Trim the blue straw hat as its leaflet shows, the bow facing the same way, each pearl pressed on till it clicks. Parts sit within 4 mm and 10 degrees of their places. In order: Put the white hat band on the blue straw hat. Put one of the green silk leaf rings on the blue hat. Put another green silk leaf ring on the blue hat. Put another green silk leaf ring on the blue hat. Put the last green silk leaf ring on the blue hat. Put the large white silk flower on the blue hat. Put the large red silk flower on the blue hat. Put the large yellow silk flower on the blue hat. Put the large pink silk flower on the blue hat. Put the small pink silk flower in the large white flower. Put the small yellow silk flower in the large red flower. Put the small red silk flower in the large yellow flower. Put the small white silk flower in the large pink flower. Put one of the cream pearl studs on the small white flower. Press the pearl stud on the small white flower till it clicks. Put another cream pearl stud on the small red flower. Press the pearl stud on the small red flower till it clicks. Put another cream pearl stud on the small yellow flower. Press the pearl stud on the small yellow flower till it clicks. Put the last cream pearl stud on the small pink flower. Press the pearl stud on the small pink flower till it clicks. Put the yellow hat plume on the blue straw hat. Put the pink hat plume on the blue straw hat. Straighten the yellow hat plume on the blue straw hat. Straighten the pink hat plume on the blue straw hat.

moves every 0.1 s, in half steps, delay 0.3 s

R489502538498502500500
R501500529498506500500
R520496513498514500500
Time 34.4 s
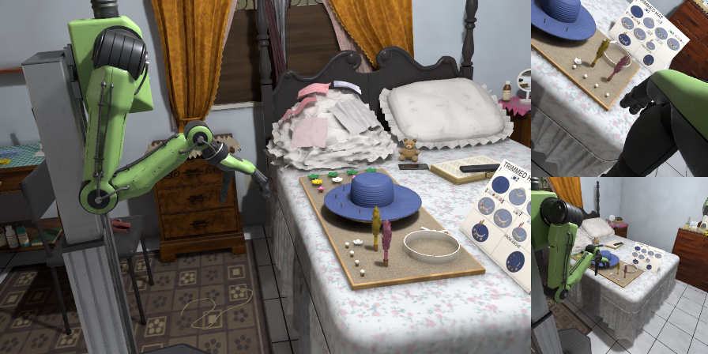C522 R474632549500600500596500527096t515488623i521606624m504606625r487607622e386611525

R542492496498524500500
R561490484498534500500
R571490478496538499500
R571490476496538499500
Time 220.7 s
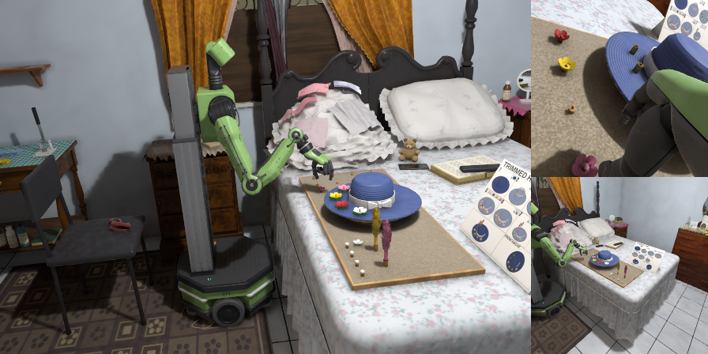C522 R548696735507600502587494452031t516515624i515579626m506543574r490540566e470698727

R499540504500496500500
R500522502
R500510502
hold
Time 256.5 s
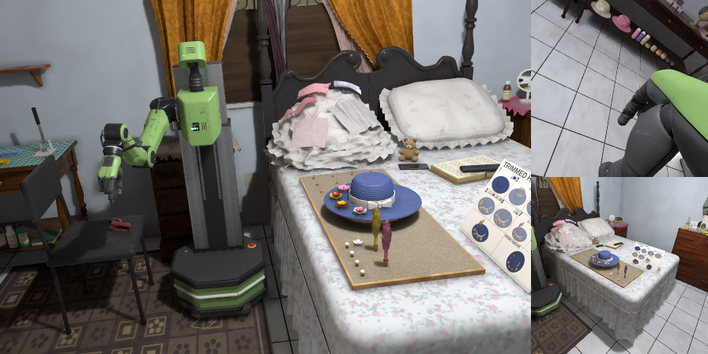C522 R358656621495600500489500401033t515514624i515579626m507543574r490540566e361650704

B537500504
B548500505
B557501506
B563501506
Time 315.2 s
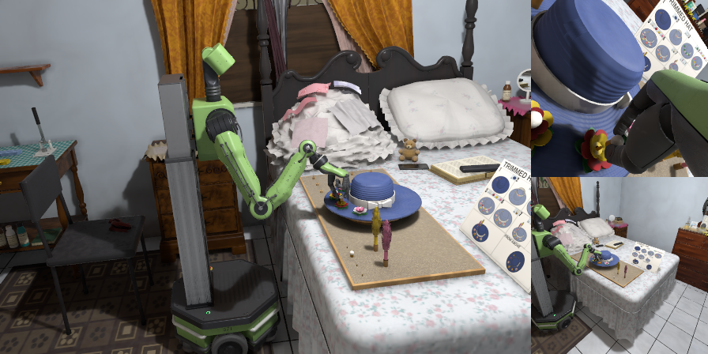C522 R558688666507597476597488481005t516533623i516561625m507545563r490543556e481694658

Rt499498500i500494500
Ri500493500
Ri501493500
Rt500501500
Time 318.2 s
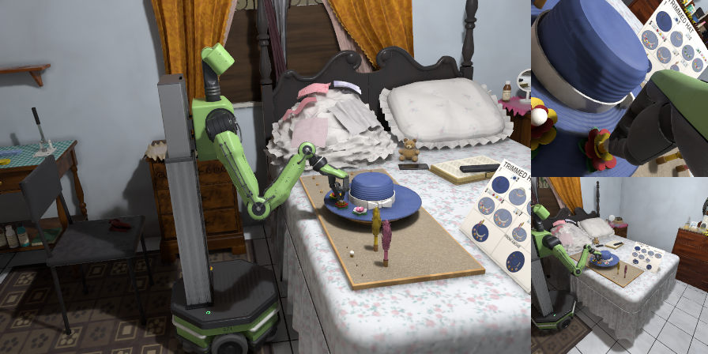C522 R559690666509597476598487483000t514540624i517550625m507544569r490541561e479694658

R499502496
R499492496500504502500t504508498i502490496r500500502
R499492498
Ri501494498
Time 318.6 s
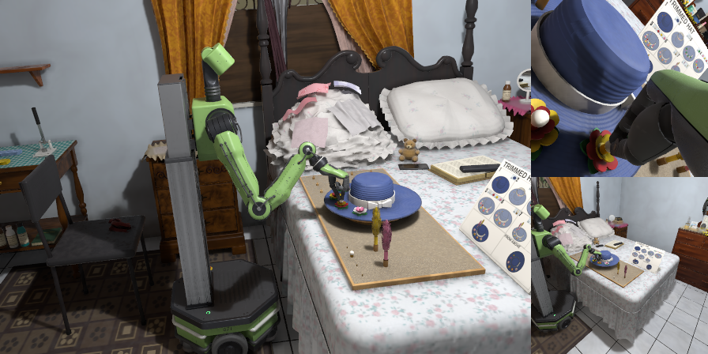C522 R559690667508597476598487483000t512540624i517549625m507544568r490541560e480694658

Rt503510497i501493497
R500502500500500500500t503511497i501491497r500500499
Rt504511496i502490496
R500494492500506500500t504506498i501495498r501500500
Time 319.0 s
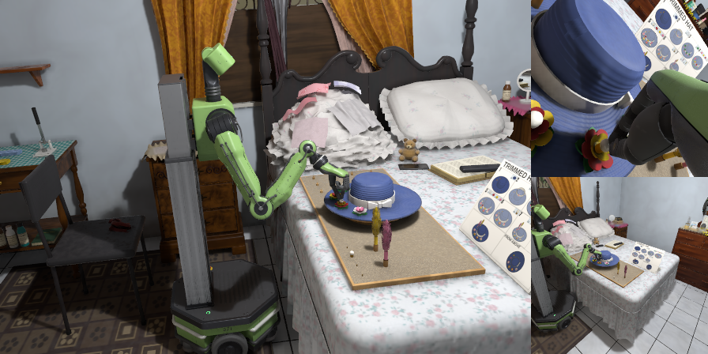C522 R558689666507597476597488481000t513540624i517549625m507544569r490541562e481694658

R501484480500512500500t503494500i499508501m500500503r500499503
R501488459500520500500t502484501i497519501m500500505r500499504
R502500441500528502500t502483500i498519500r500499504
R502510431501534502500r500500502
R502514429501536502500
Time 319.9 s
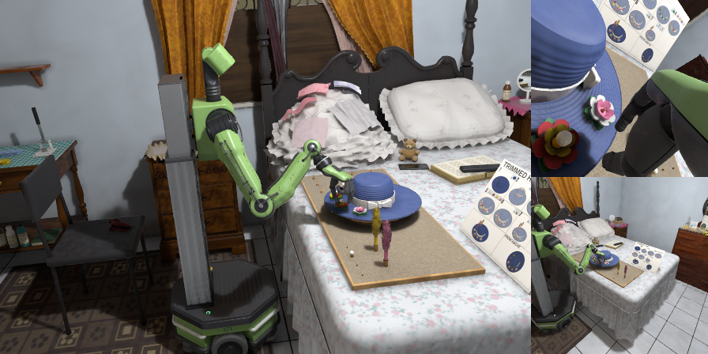C522 R558688651499597476589490456018t515524624i516569625m507544574r490540566e483688648

R501516436503536505500
R500516438503536505500
R500516440501534502500
R500518438501534502500
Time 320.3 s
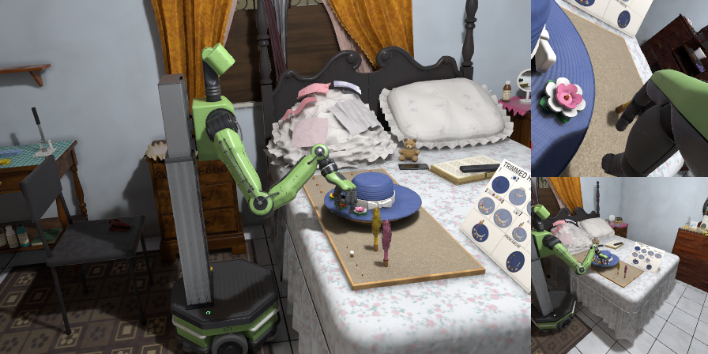C522 R558691637491597479576493436019t515523624i515570625m507544574r490540566e483683642

R500518438501534502500
R501518436503534503500
R499520434502536500500
R499522432502536500500
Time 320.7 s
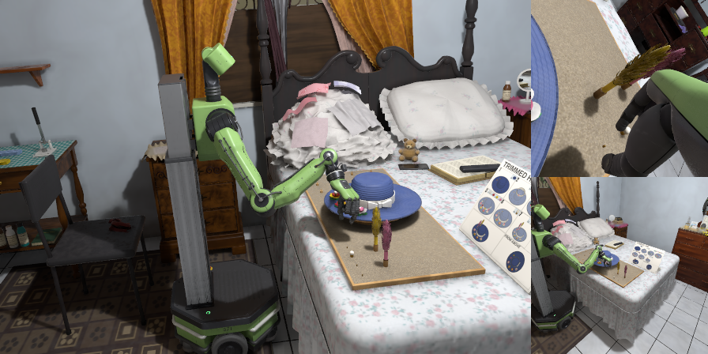C522 R558694625484597484558496419019t515523624i515570625m507544574r490540566e485679639

R498526428502534500500
R500530422502530500500
R499544436500522500500
R499552459
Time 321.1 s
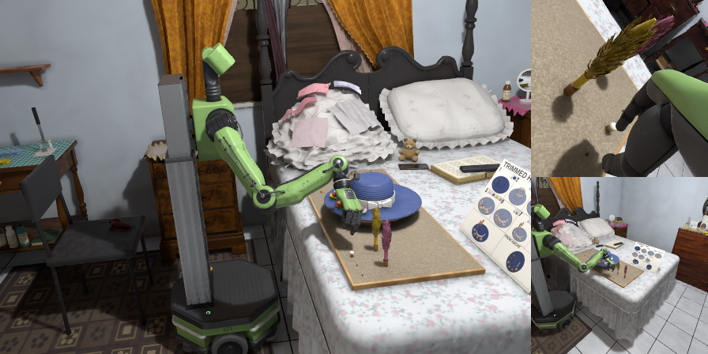C522 R557698612479597491536499407019t515523624i515570625m507544574r490540566e488675636

R498552481500500500500
R499542494500496500500
R500526500498496500500
hold
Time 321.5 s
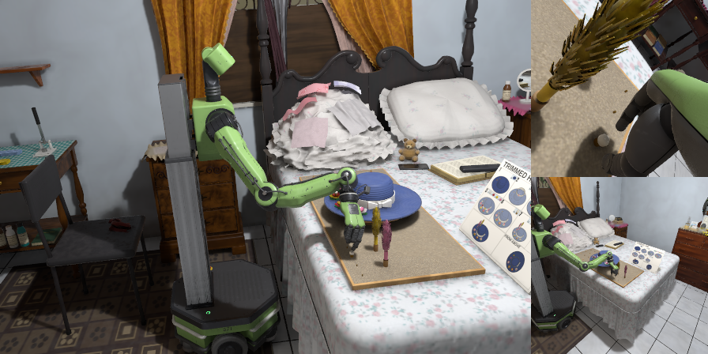C522 R557706599478597496521501402019t515523624i515570625m507544574r490540566e490673635

hold
hold
hold
hold
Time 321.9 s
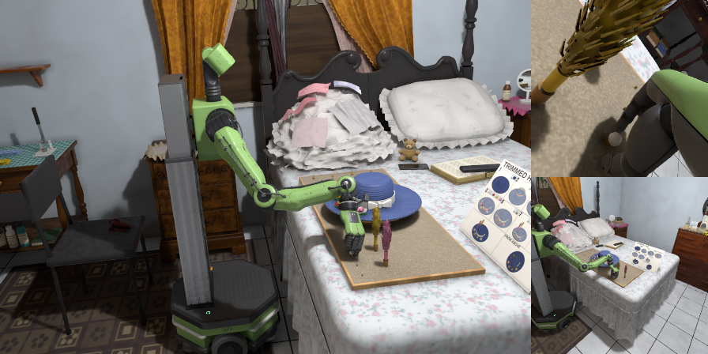C522 R557711598478597495523500403019t515523624i515570625m507544574r490540566e488674636

hold
R502502500500500500500
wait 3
R506502501500496500500t500505500i500495500
R508502500500494500500
Rt500505500
R502502499t500504499i501495499
Rt501512497i502487496m500500498r500500498
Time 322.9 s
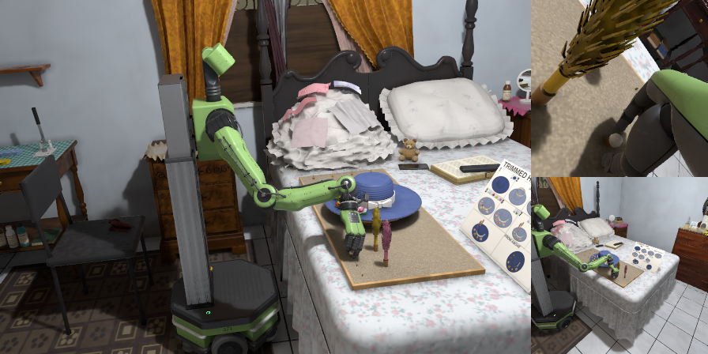C522 R558711598479598495524500403016t515525624i515568626m507544574r490540566e488674636

Rt500503499i501496499m499500500r500501500
Rt500499501i500501501r500500501
Ri499503501r500500501
Rt500504499i500496499m500500498r500500498
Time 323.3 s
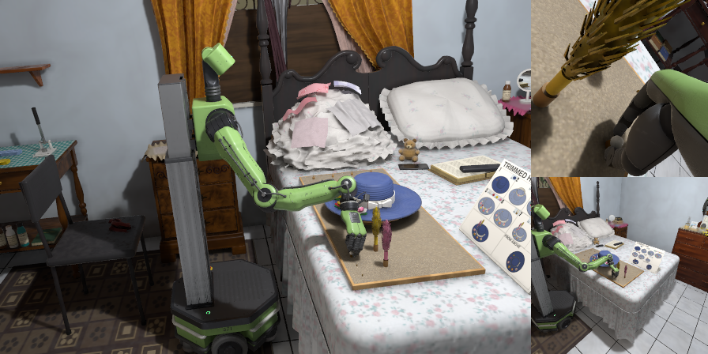C522 R558711598479598495525500403004t516533623i516559624m507544573r490540565e489674636

Rt501509498i501491498m500500497r500500497
Rt500502501i500500501m500500501r500500501
Rt500500501i500502500r500500502
Rt500504499i500498499m500499500r500500501
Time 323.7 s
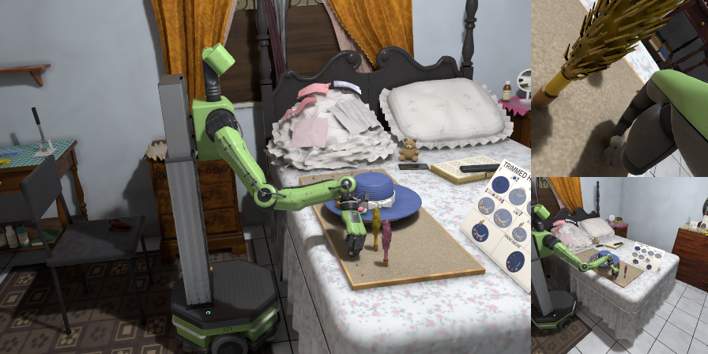C522 R558711598479598495525500403005t515532624i516560624m506544573r490540565e489674636

Rt501508497i501493497m500500497r500500497
Ri501494498
Rt500508498i501493498m500500497r500500497
Rm500500497r500500497
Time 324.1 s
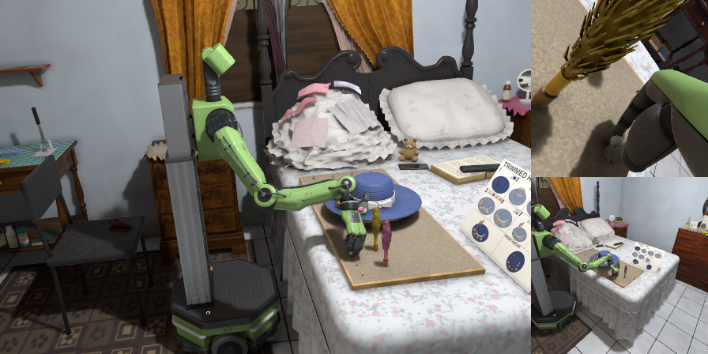C522 R558711598479598494525500403004t515533624i516560624m506544573r490540565e489674636

Rm500500497
Rt501508498m500500497r500500497
R501498502i501493498m500500497r500501497
R500480508500502500500
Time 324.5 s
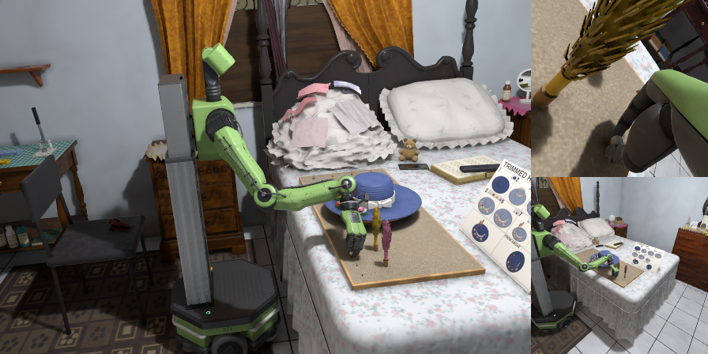C522 R558711598479598494525500403003t515534624i516559624m506544569r490540561e489674636

R497460520m500500497r500501498
R494452550500496500500
R490458580500486500500i501492498m500500497r500501498
R488468594500476500500
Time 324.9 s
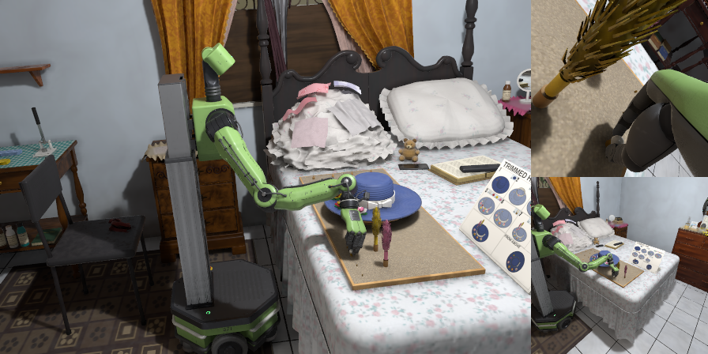C522 R558708599478598495525500403002t515534624i516559625m506544566r490541558e489674636

R493476591501468502500
R502482579501464502500
R511486566501462502500
R519486560500462500500
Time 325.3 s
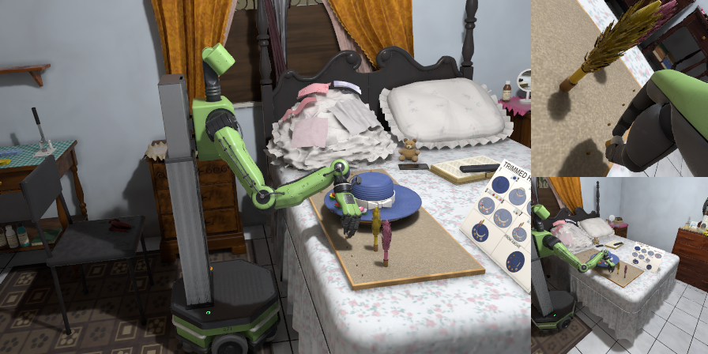C522 R556700614480598492536499407002t515534624i516559625m506544563r490542556e487676637

R523486559500462500500
R526486557500462500500
R530486556500462500500
R534484557500462500500
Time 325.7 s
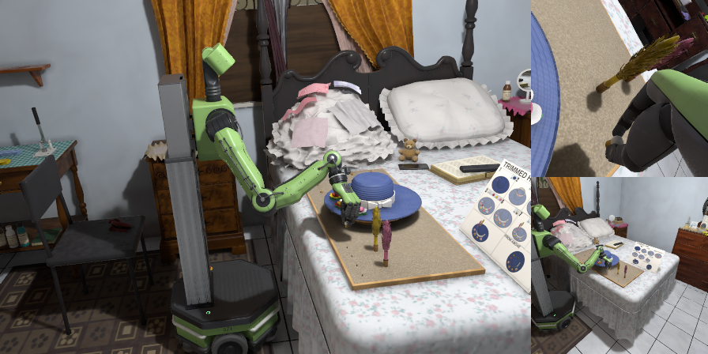C522 R559696627482597487559500419002t515534624i516559625m506544563r490542556e486680640

R538484558500464500500
R540484557500464500500
R539486554500466500500
R534488547500472500500
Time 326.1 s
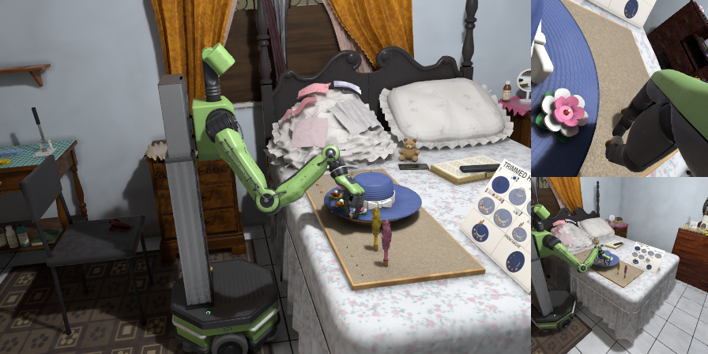C522 R565693638486597482579500438002t515534624i516559625m506544563r490542556e489683646

R527492535500480500500
R516496520
hold
R501502502500500498500
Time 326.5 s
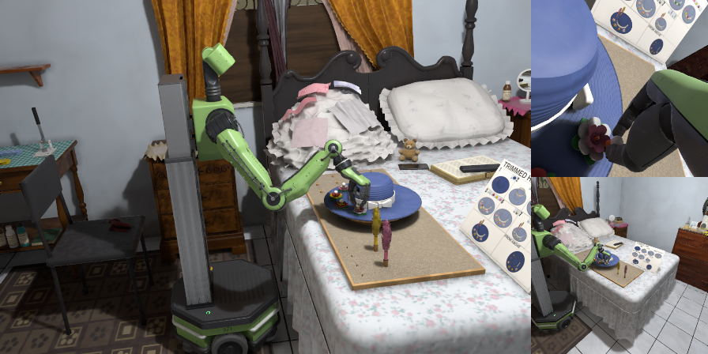C522 R572689648490597480590500457002t515534624i516559625m506544563r490542556e495683654

hold
hold
hold
hold
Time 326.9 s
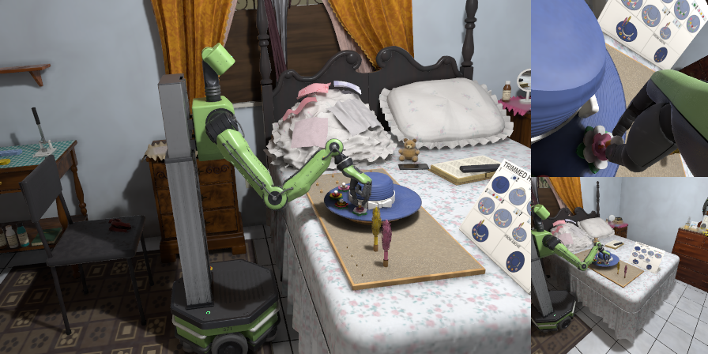C522 R574689650491597480591500460002t515534624i516559625m506544563r490542556e496683656

hold
R498502501
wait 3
R502508500
R502514500
R502518500500498500500
R500516502
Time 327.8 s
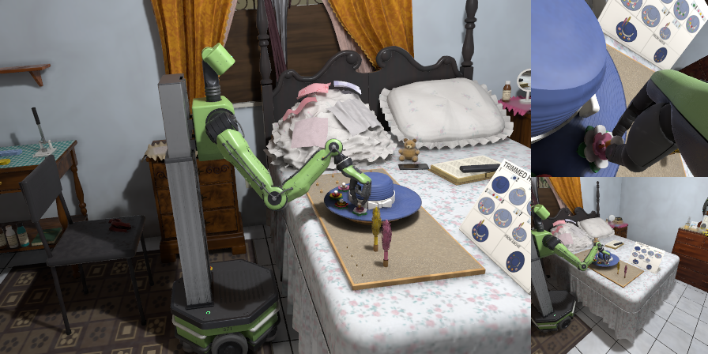C522 R574689650491598480591500459002t515534624i516559625m506544563r490542556e496684656

R500512502
hold
hold
Rt502508498i501492497m500501500r500501500
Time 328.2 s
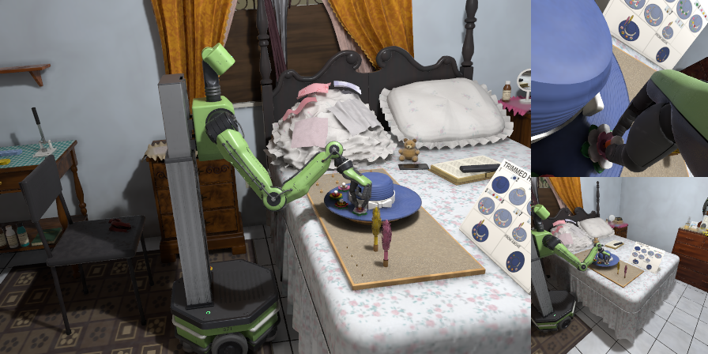C522 R574692650491597480592500460002t515534624i516559625m506544563r490542556e495685656

Rt502506499i501494498
Rt500502499i500498499m500501500r499500500
Rt499500500i500501500m500499500r500499500
Rt500498499i500502500m500499500
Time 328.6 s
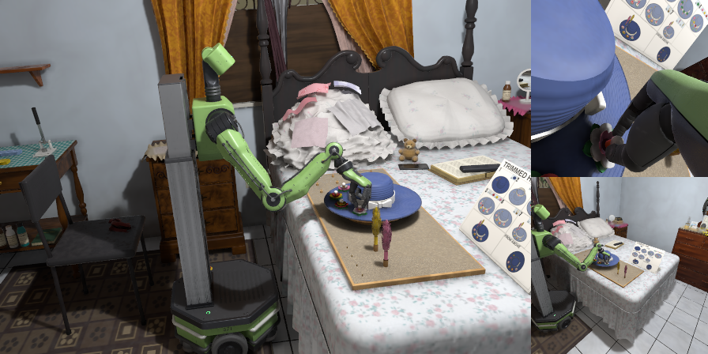C522 R574692650491598480592500460003t515534624i516559625m506544563r490543556e495685656

Rt500497500i500503500
Ri500503500
Rm500500501r500500501
Rt500498500i499502500m500500504r500499505
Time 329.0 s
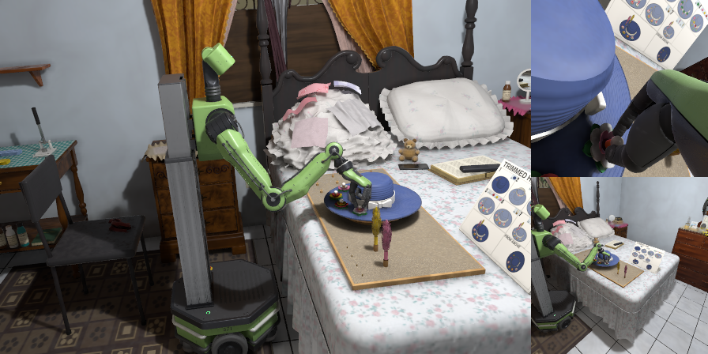C522 R574692650491598480592500460005t515533624i516560625m506544563r490542556e495685656

R500500500r500499506
R500488500500502500500i499501500m500499508r500499505
R498476500m500500505r500499505
R498480500500502500500r500499504
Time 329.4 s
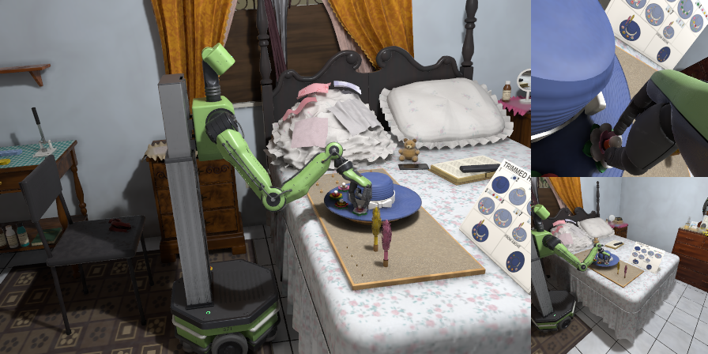C522 R574692650491598480592500460009t515530624i516563625m506544564r490542557e495685656

Rm500500502
Rm500500502r500500502
Rm500500502
Rt500503501i500498501m500500503
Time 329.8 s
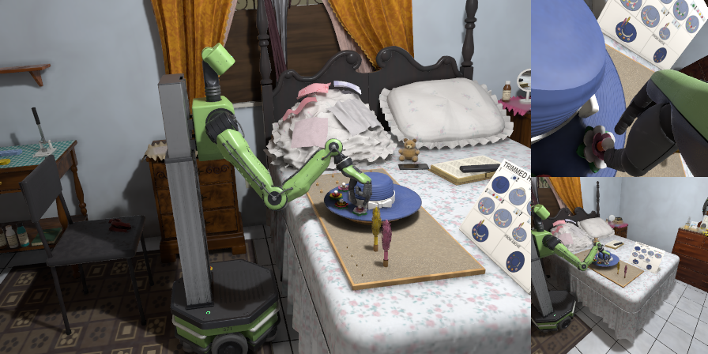C522 R573688650491598480591500459010t515529624i515565625m506543570r490540564e496683656

Ri500497501
Rt500504500i501496500
Rt500506500i501493500
Rt500506500i501494500
Ri501494500
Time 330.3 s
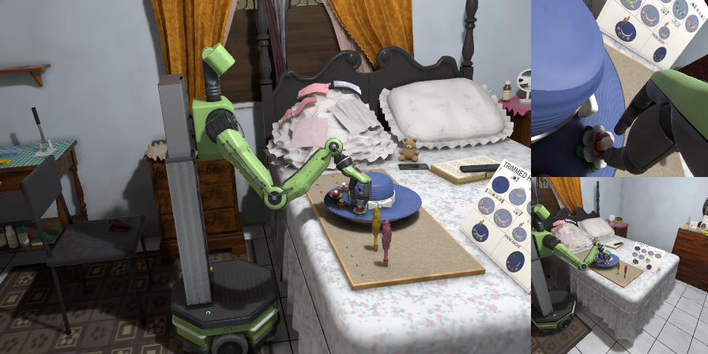C522 R573688650491598480591500459008t515531625i515563626m507543574r490540566e496683656

Rt500505500i501493500
Rt500505500
Rt500506500
R500508500t500508497i501492497m500500499r500500499
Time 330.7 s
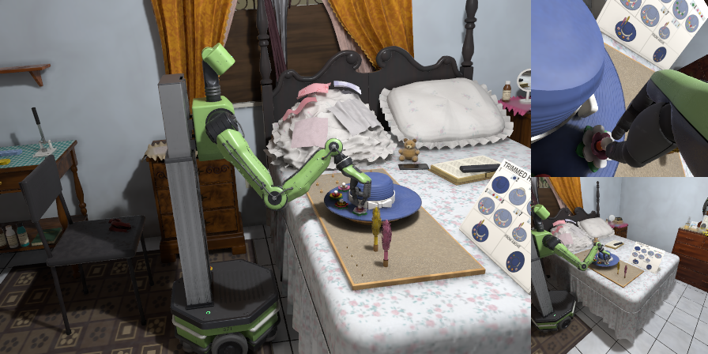C522 R573688650491598480591500459000t515537625i516556626m507543574r490540566e496683656

R500514500t502518493i503482493m500500497r500500497
R500518500t501510496i502489496
R500518500t501509497i502490497m500500497r500500497
R500524500500498502500t503519492i504481491m500500497r500500497
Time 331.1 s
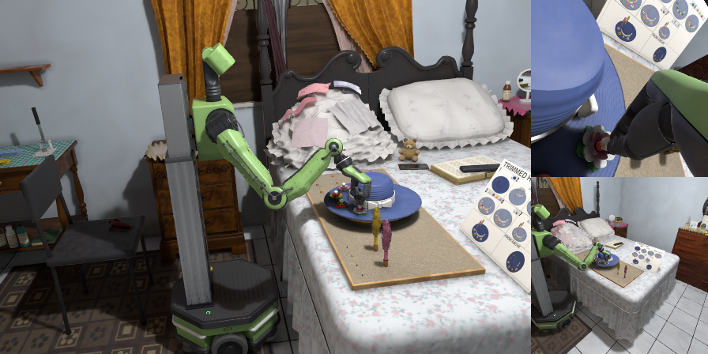C522 R573689650491598480591500459000t515541625i517553626m507543574r490540566e496683655

R500528500t504528486i505471485m500500497
R498528500m500500497r500500497
R498524500t504526488i505475487m500500497r500501497
R498518500t504520492i504480491m500500497
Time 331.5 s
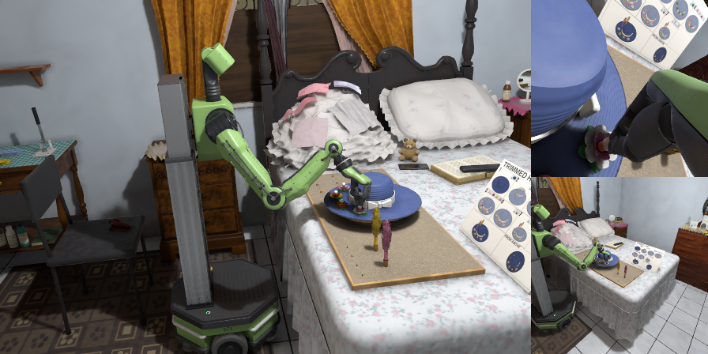C522 R574690650492598479591499460000t515541624i517551625m507543570r490540562e495684655

R498508500501502504500t503514495i502486494m500501498
R498500500t503510497i502490497r500501500
R498494500t502511496i502489496m500501501r500500501
R498494500t502513495i502487495
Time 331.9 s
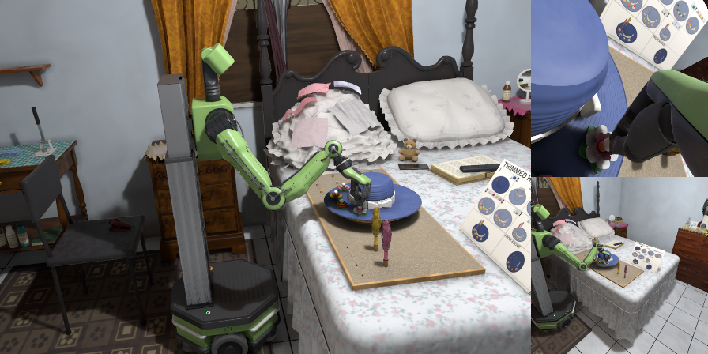C522 R574690650492597479592499460000t513542624i517550625m507543567r490541559e495684655

R500496500t502514495i502486494r500500501
hold
Rt503517494i503484493
R500498500
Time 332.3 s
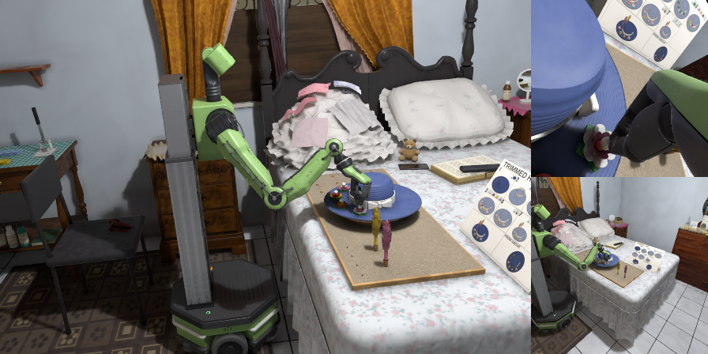C522 R573689649491597480591500459000t514541624i517551625m507544566r490541559e496683656

R501480496500504498500t502506497i501494497m500499502r500500501
R503460488500510498500t502486500i499514501m500499505r500499504
R505450470503518495500t501472501i498526501m500500506r500499505
R507454454504526493500t501473500i498528500m500500505r500499505
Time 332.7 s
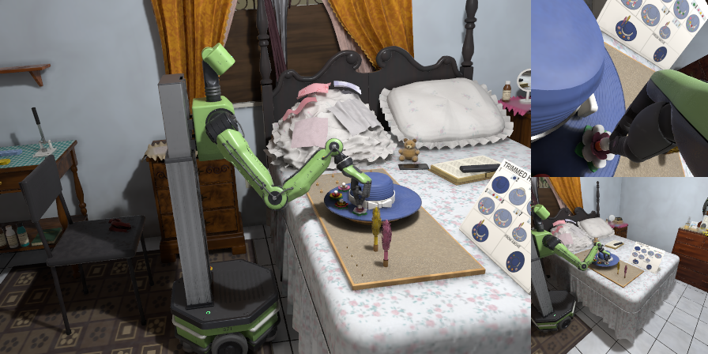C522 R573688649490597480591500459000t513542624i517551625m507544567r490542560e496683656

R505462444504530491500t500482500
R506470440503532488500
R506476438503532486500
R506480438503532486500
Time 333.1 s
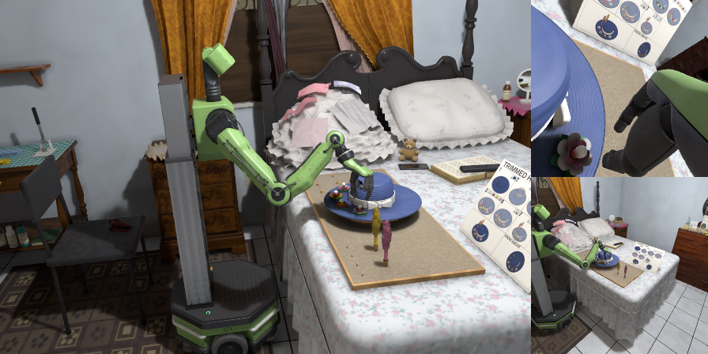C522 R574679644492598482586498449023t515520625i516573626m507544573r490540564e500678652

R507482436502530484500
R508482430500530482500
R508482422500530482500
R509486416500528484500
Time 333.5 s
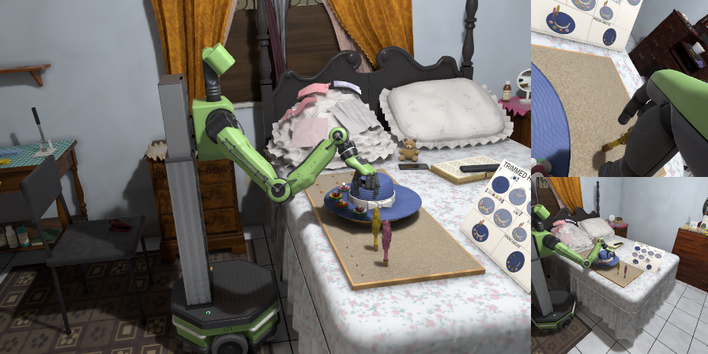C522 R576674632497599486572493431034t515513624i515580625m507544574r490540566e501672646

R509500416499524487500
R507520426498518491500
R505542454499510496500
R500558484
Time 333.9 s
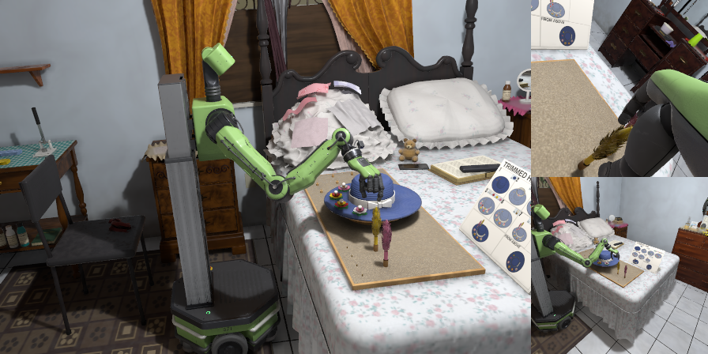C522 R578670617506599486554485417034t515513624i515580625m507544574r490540566e500667639

R499554498
R498540501
R500520502
hold
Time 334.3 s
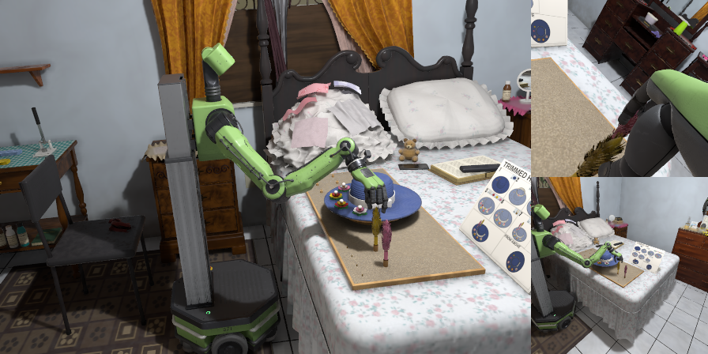C522 R579676606508599485546483413034t515513624i515580625m507544574r490540566e497667636

R502502500
hold
hold
Rt500508500i500493500
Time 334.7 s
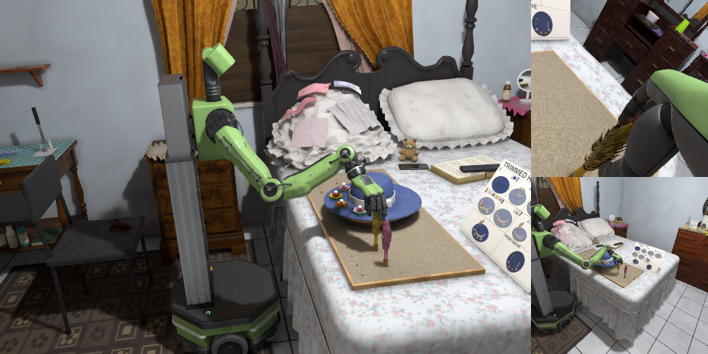C522 R579681606508599485547483413034t515513624i515580625m507544574r490540566e495669636

R502502500t500513500i500488500
Rt500512500i500488500
Rt500511500i500488500
Rt500510500i501489500
Rt500503500i500496500
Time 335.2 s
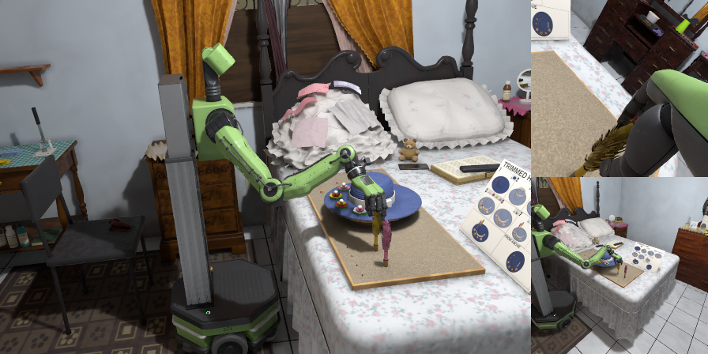C522 R579682606508599485547483413025t515519625i515574625m507544574r490540566e495669636

Rt501504499i501495499m500500499r500500499
R500502500t501508497i501493497m500500497r500500497
R500498500
R500478500t501510498i501491498m500500497r500500497
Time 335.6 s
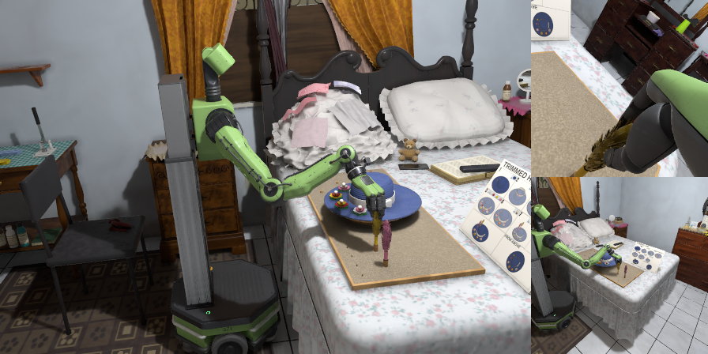C522 R579681606508599485547483413010t515529625i515564626m507544574r490540566e495669636

R500452502m500500497r500500497
R501424504500498500500t500508498m500500497
R502408511500494500500m500500497r500500497
R505400524500488500500
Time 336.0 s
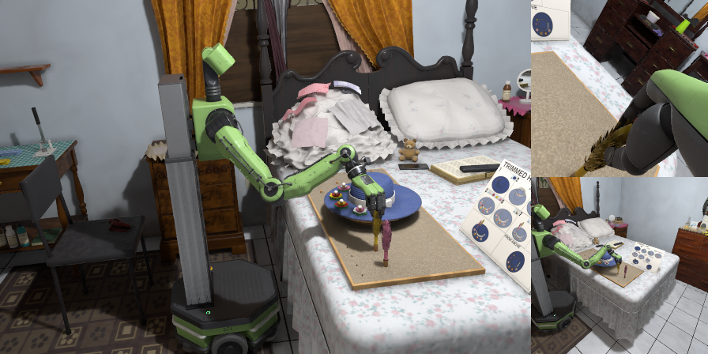C522 R579680606508599485547483413008t515531624i515563625m507544571r490540563e496668636

R507404541500482500500i501493498m500500497r500501497
R513416559500476500500
R516430574500472500500t501507498m500500497r500501498
R521444587500468500500
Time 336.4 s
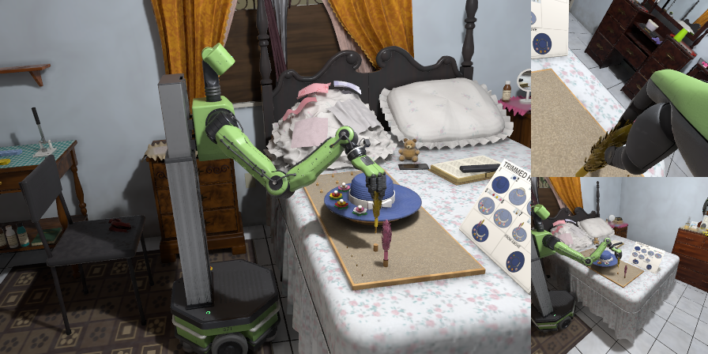C522 R580662609509599485550483415006t515531624i515561625m507544567r490540559e502662637

R523458596500466500500t501508498i501493498m500501498r500501499
R524470600500464500500
R523478602500464500500
R525484604500466500500
